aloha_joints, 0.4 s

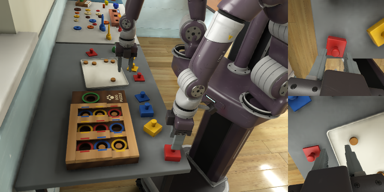R joints 37 9 36 120 3 14 -110, 273 -346 77, 1 1 -100, 94 -34 0, 40. L joints -16 11 34 121 0 15 -14, 318 115 78, 0 0 -100, -50 -87 0, 40. Torso joints 638. Base. Camera 701 445 603, -46 -65 -60, -86 50 12
[-0.276, 0.188, 0.596, 2.103, 0.004, 0.256, -0.250, 0.43, 0.646, 0.165, 0.623, 2.102, 0.058, 0.252, -1.927, 0.42, 0.638, 0.000, 0.000, 0.000]

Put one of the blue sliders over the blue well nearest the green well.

[-0.277, 0.188, 0.596, 2.104, -0.001, 0.256, -0.244, 0.43, 1.004, 0.226, 0.594, 2.019, 0.002, 0.307, -2.223, 0.42, 0.637, 0.000, 0.000, 0.000]
